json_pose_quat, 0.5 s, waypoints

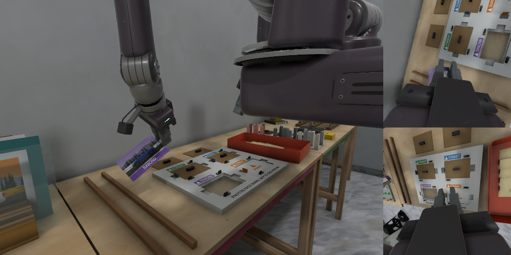R 363 -168 203, 24 34 -91, 10 -94 -33, 15. L 398 155 158, 39 -47 -79, -91 -10 -39, 18. Base. Camera -60 475 300, 71 -67 -20, -69 -72 -3
{"right": {"position": [0.363, -0.168, 0.203], "rotation": [0.172, -0.976, -0.030, -0.129], "gripper": 0.015}, "left": {"position": [0.398, 0.155, 0.158], "rotation": [0.031, 0.669, -0.669, 0.324], "gripper": 0.018}, "base": [0.000, 0.000, 0.000]}

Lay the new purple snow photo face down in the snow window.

{"right": {"position": [0.365, -0.079, 0.254], "rotation": [0.422, -0.905, -0.014, -0.058]}, "left": {"position": [0.376, 0.063, 0.213], "rotation": [0.275, 0.602, -0.601, 0.448], "gripper": 0.010}}
